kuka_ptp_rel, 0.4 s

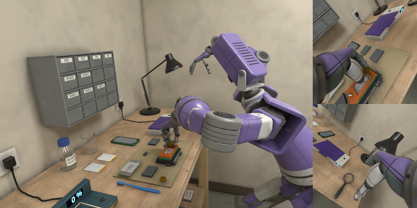R joints 64 126 -1 99 125 -78 6, 377 -423 313, 0 0 -100, 100 0 0, 96, tips 15 -12 123, 21 106 124, 4 106 125, -13 107 122. L joints 150 61 -106 131 79 -59 45, 464 130 66, 0 0 -100, -86 51 0, 23, tips 15 -28 124, 24 -66 126, 6 -66 125, -10 -42 56. Torso joints 314. Base. Camera 248 986 497, 30 -92 -26, -96 -29 -8

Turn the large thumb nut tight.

R: PTP_REL {A1 -0.05, A2 0.05, A3 0.07, A4 0.05, A5 0.02, A6 0.02, A7 0.07}
L: PTP_REL {A1 -6.51, A2 -1.11, A3 4.56, A4 -14.72, A5 33.45, A6 0.80, A7 -62.85}
L: GRIP(8.0)
